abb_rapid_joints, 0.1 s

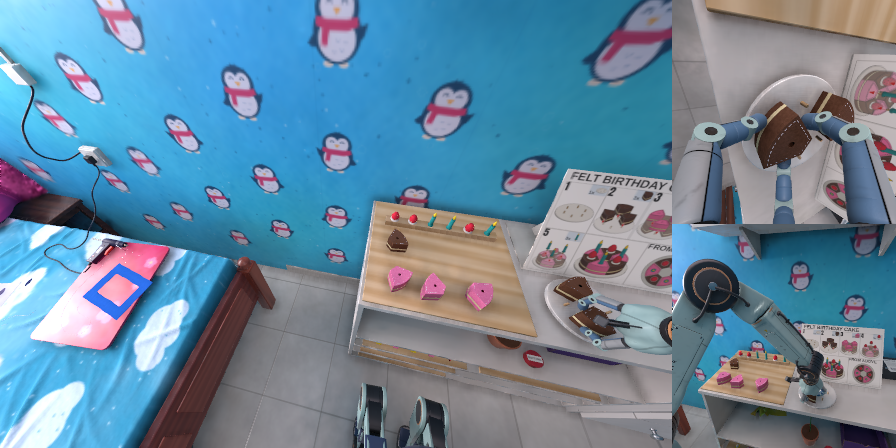R joints 52 21 115 59 34 -72, 358 -347 51, 44 -1 -90, 79 -47 39, 45, tips 0 -31 146, 27 15 146, -27 15 146. Torso joints 149. Base. Camera 58 227 615, 63 14 -77, 21 -98 0
MoveAbsJ [52.2,20.6,115.1,59.3,33.6,-72.0], vmax, fine, tool0;
g_MoveTo 45.1;
Set_thumb [0.0,-30.5,146.1];
Set_index [26.5,15.2,146.3];
Set_middle [-26.6,15.0,146.0];
Set_torso [149.1];
Set_base [0.0,0.0,0.0];

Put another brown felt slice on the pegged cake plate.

MoveAbsJ [52.1,21.4,115.3,60.7,33.1,-73.5], vmax, fine, tool0;
g_MoveTo 42.1;
Set_thumb [0.0,-29.5,146.1];
Set_index [25.5,14.2,146.3];
Set_middle [-25.6,15.0,146.0];
Set_base [0.0,0.2,0.0];
